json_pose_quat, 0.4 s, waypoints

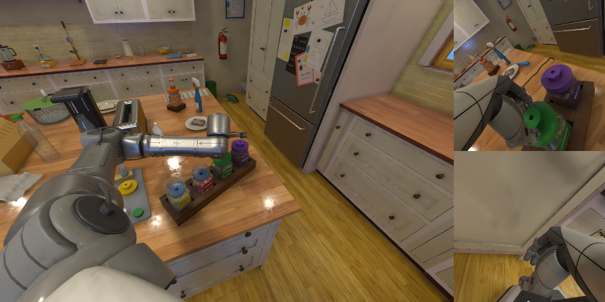R -20 -318 472, 0 0 -100, -93 -37 0, 30, tips 15 28 134, 25 74 135, 6 74 135, -11 74 131. L 599 413 1087, 0 0 -100, -75 -66 0, 37, tips 14 -23 134, 26 -75 136, 7 -77 135, -11 -43 71. Base. Head 35 40. Camera 123 50 1600, 63 44 -64, 57 -82 0
{"right": {"position": [-0.020, -0.318, 0.472], "rotation": [0.002, -0.829, 0.560, 0.000], "gripper": 0.030, "thumb": [0.015, 0.028, 0.134], "index": [0.025, 0.074, 0.135], "middle": [0.006, 0.074, 0.135], "ring": [-0.011, 0.074, 0.131]}, "left": {"position": [0.599, 0.413, 1.087], "rotation": [0.001, 0.912, -0.411, -0.001], "gripper": 0.037, "thumb": [0.014, -0.023, 0.134], "index": [0.026, -0.075, 0.136], "middle": [0.007, -0.077, 0.135], "ring": [-0.011, -0.043, 0.071]}, "base": [0.000, 0.000, 0.000], "head": [0.612, 0.699]}

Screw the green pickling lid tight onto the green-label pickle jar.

{"left": {"position": [0.599, 0.413, 1.085], "rotation": [0.001, 0.875, -0.485, -0.001], "gripper": 0.022, "thumb": [0.015, -0.038, 0.131], "index": [0.025, -0.066, 0.134], "middle": [0.007, -0.069, 0.133], "ring": [-0.011, -0.044, 0.070]}}
